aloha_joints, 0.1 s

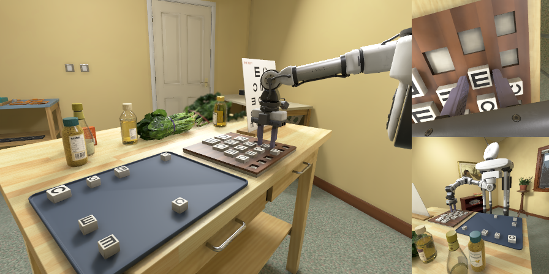R joints 90 107 -99 107 -76 76 104, 626 -290 37, 0 0 -100, -100 -1 0, 38. Torso joints 655. Base. Camera 284 430 288, 63 -72 -29, -75 -66 1
[1.565, 1.873, -1.735, 1.874, -1.322, 1.332, 1.815, 0.34, 0.655, 0.000, 0.000, 0.000]

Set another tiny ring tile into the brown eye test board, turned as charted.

[1.562, 1.896, -1.706, 1.873, -1.293, 1.353, 1.812, 0.34, 0.655, 0.000, 0.000, 0.000]
